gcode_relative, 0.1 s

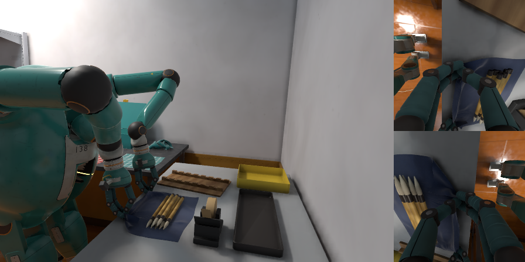R 311 -79 21, 20 0 -98, -98 0 -20, 0, tips 0 -4 145, 12 2 147, -12 2 147. L 327 115 21, 22 -1 -98, 98 1 22, 0, tips 0 3 146, 12 -1 145, -12 -6 149. Base. Camera 640 -789 420, -15 98 -17, 99 15 5

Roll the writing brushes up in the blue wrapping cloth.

T2 G91 G1 X0.0 Y0.0 Z0.0 A0.0 B0.0 C0.0 S0.3
